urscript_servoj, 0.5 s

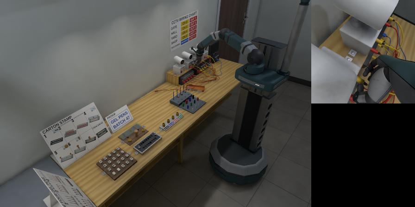R joints 101 70 60 38 83, -32 -680 133, 57 -19 -80, -82 -7 -57, 14, tips 17 27 107, 17 67 108, 7 44 73. Torso joints 778. Base. Camera 1562 763 1243, -48 -65 -59, -77 63 -6
servoj([1.7573, 1.2259, 1.0461, 0.6645, 1.4400])
rq_move(219)
set_thumb([0.017, 0.027, 0.107])
set_index([0.017, 0.067, 0.108])
set_middle([0.007, 0.044, 0.073])
set_torso([0.778])
set_base([0.000, 0.000, 0.0000])

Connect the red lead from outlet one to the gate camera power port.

servoj([1.8080, 1.0034, 1.3776, 0.5529, 1.4341])
rq_move(221)
set_thumb([0.017, 0.028, 0.107])
set_middle([0.007, 0.044, 0.074])
set_base([0.000, 0.000, 0.0004])
